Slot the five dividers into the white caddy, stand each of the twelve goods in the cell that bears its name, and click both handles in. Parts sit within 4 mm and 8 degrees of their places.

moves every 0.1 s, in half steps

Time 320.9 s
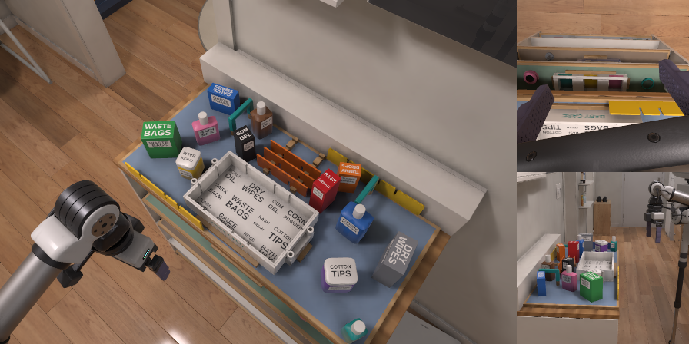C559 R443673309500600500410500543110e394643237

hold
B501501499
B502505498
B504510496
B507516493
B510520491
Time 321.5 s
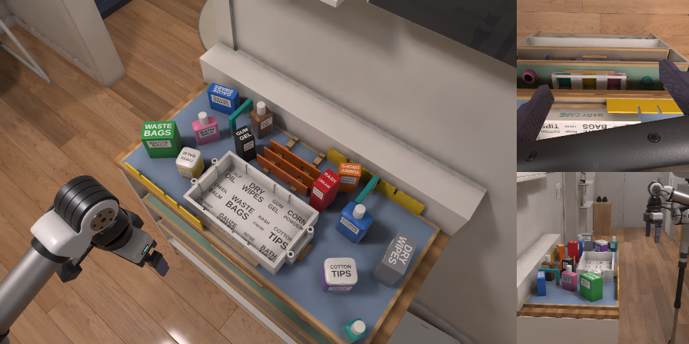C559 R442672312500600500410500544110e393643241

B512525489
B513529487
B515534485
B517537483
B519540482
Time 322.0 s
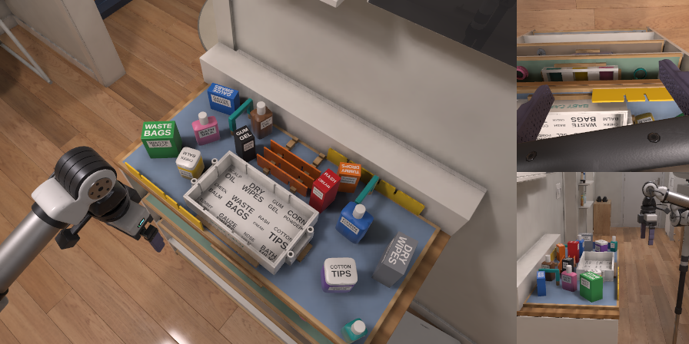C559 R439672323500600500412500547110e386643256

B520542481
B521544480
B521546480
B521547479
B522547479
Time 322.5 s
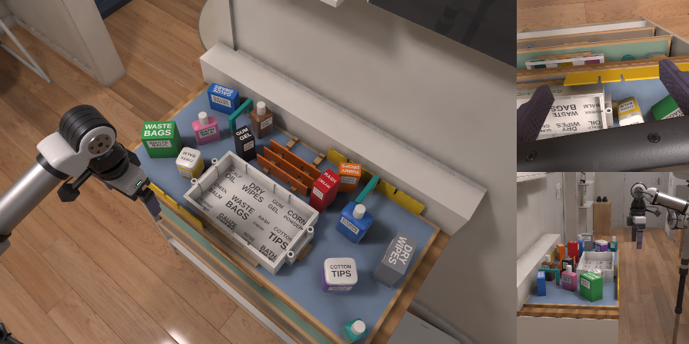C559 R435673345500600500416500554110e378643280

B522546479
B521545480
B520544480
B519542481
B518539482
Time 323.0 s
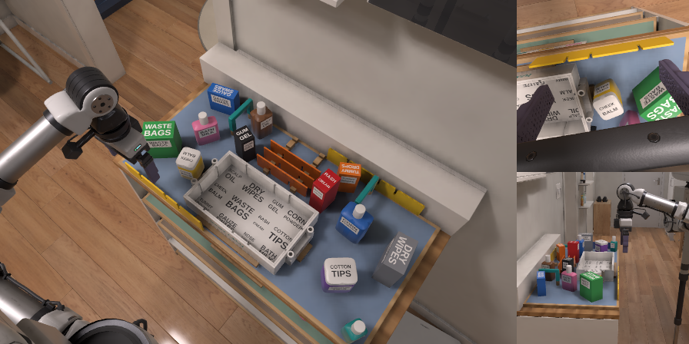C559 R433673363500600500419500559110e371643304

B517536484
B515532486
B513528488
B511523490
B509519491
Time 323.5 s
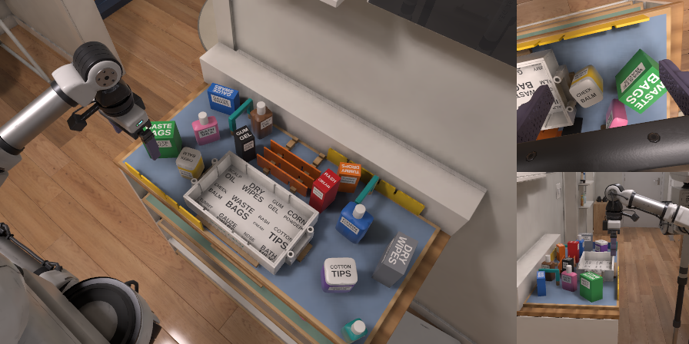C559 R432673379500600500423500563110e367643321

B506514493
B504509496
hold
hold
hold
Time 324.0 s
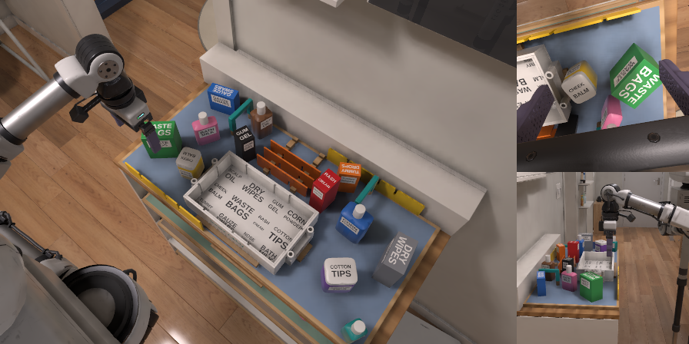C559 R432673382500600500423500564110e367643325

hold
hold
hold
R500500500500498500460
R500504496500486500460e497480488
R502510490500472500460e494464476
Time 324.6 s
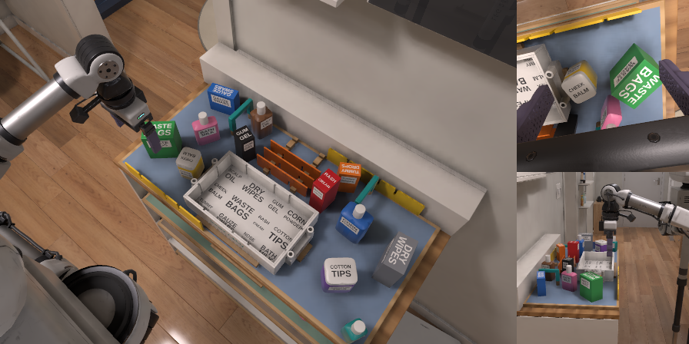C559 R432673382500600500421500562110e367642325

R505516481500450500500e492464471
R505522476500434500500e493474473
R508528473500422500460e491480473
R507530471500418500460e491480473
R507530471499416498460e494480474
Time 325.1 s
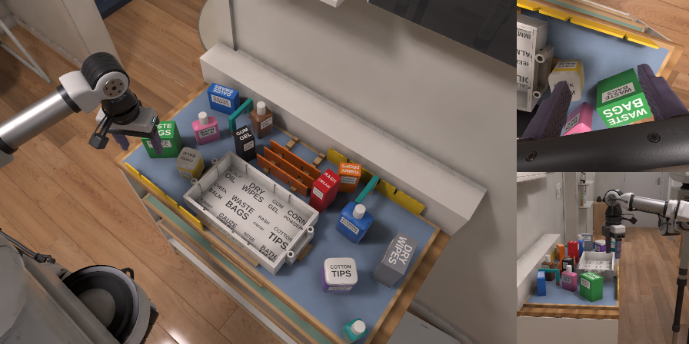C559 R433679376499600501401499511070e365634318

R507530469499416498460e491496478
R507530471500416500460e492498482
R507530471500416500465
R508534473500420500500
R507542475499428498500
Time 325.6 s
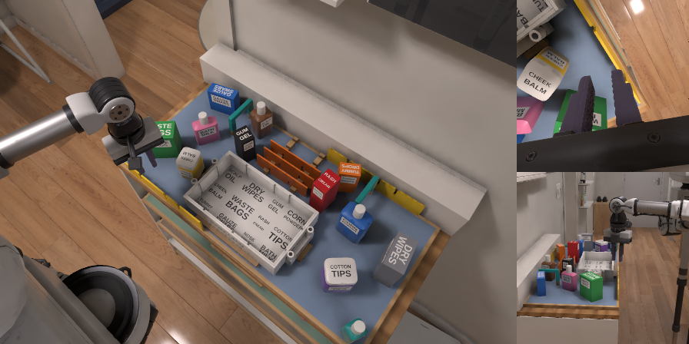C559 R435687369500600501418500442019e363632313

R506558482499450498500
R503570488500470500500
R502562495500488500500
R502544499500496500500
R500522500
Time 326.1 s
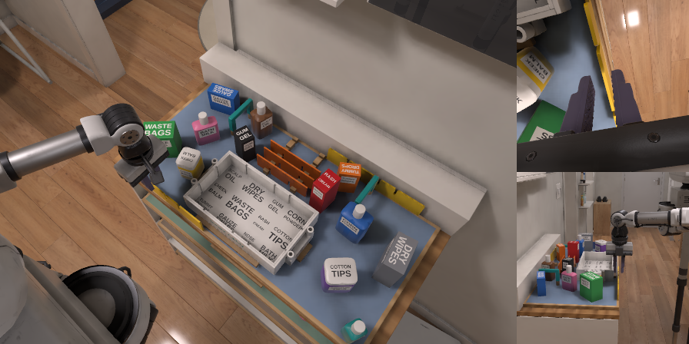C559 R436701367500600500436500423019e362635313

hold
hold
hold
R498514501
R498530501
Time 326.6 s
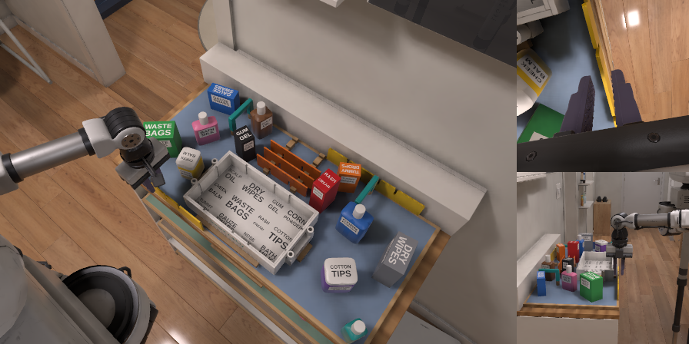C559 R435703367500600500436500423019e362636313

R500540500
R500538500
R500528500
R500516500500498500481
R500508500
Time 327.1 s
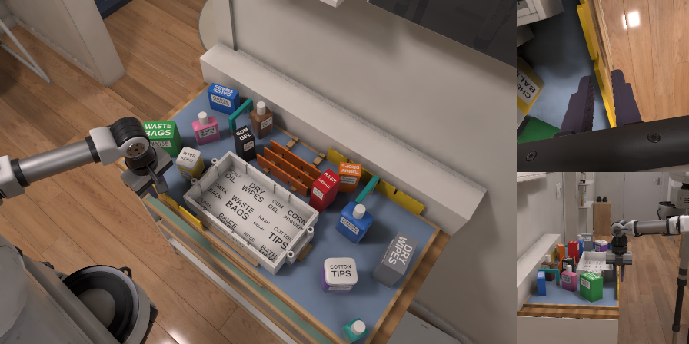C559 R435710367500600500436500423019e362639315

hold
hold
hold
hold
hold
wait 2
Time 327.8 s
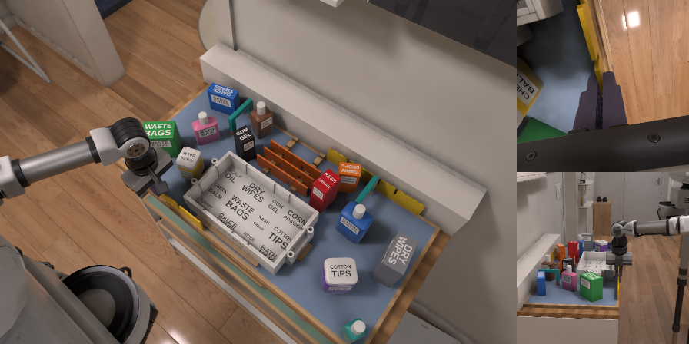C559 R435711367500600500436500423003e362640315

R500480500
R500456500
R500420500
R502398499
R516392496
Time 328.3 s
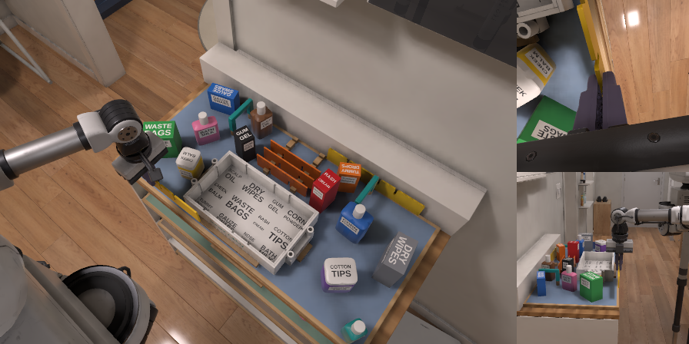C559 R436694366500600501436500423003e363633312

R536406487
R564442477e524488542
R589480469e532502565
R608510463e545500581
R617522459e558510597
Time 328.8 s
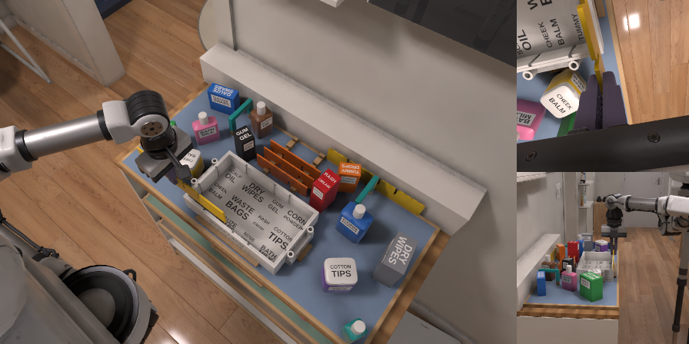C559 R455686359499600500436500423003e370628323

R620528456e569514601
R618530457
R606530462
R592528466
R563526475
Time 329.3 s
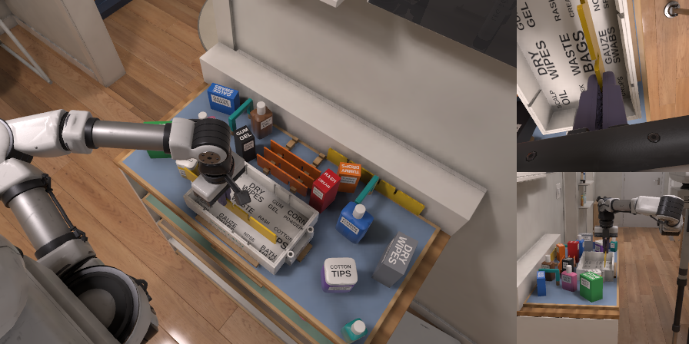C559 R482693350499600500436500423003e390628345

R541522485
R519514494
hold
hold
hold
R500502500
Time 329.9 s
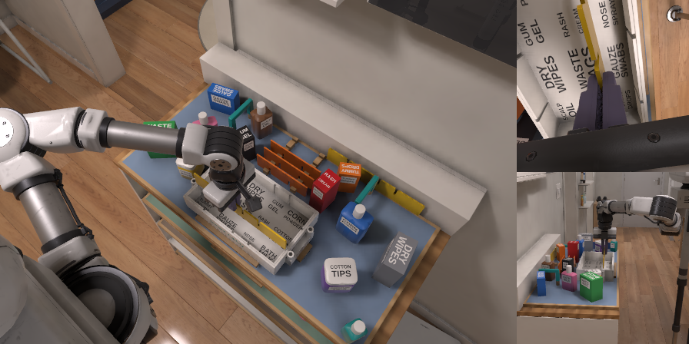C559 R485695348500600500436500423003e395628349

R502506499
R502510499
R500512500
R500512500
R500510500
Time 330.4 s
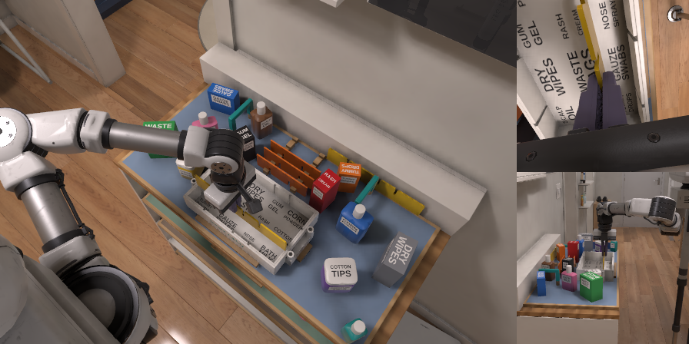C559 R485698348500600500436500423003e395629349

hold
hold
hold
R500510500
R500522500
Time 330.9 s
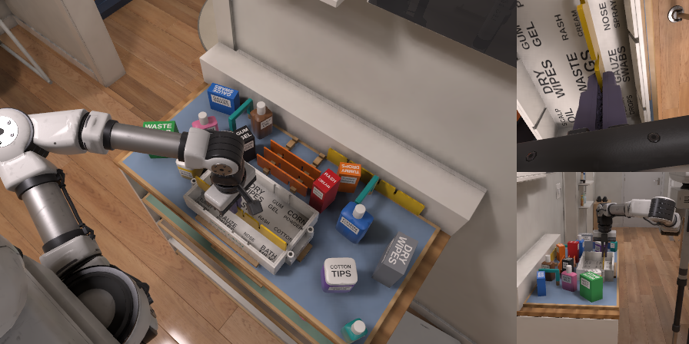C559 R486700348500600500436500423003e395629350

R500536500
R500540500
R500538500
R500532500
R500522500
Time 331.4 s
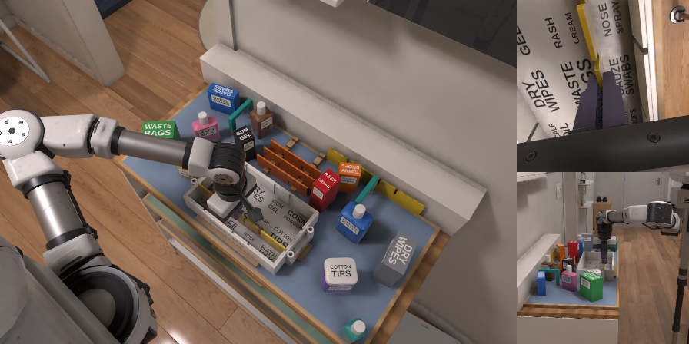C559 R485709349500600500436500423003e396633352

R500512500500500500512
R500504500
hold
hold
hold
hold
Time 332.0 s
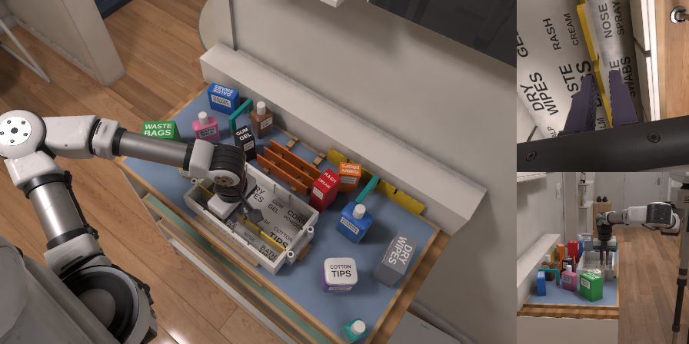C559 R485710349500600500436500423015e396634352

R500496500
R500480500
R500456500
R503422503
R513400505502500499500e500480494
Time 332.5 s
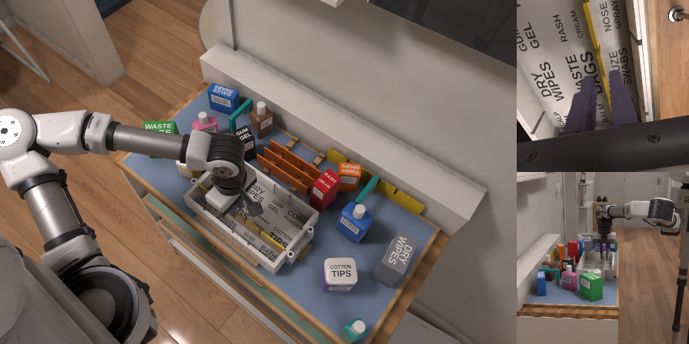C559 R486699349500600501436501423015e396630350

R540400513503500497500e530494515
R569414521503500497485e559490532
R597428529505500496500e589500547
R610436534507500495500e604502547
R615442536507500495500e610492539
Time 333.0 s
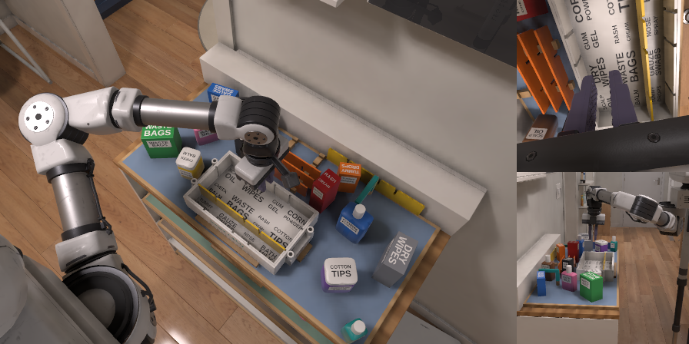C559 R503680354503600504436505423015e411629358

R618446537508500494500
R621456536508500494500
R626470536510500492500
R627482540510500492500e615514517
R630490541510502492500e618528513
